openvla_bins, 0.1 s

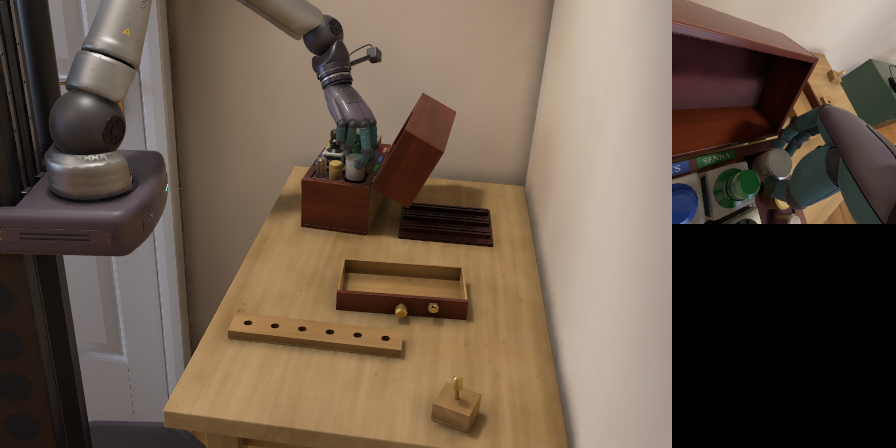R 38 -125 1408, -5 90 44, 52 40 -75, 30, tips 16 22 124, 24 67 126, 6 66 126, -10 43 56, -22 42 51. Base. Camera 667, 3 -89 -45

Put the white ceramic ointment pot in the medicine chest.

128 130 128 127 128 129 40 128 128 128 128 128 128 128 128 128 128 128 128 128 128 128 128 128 128
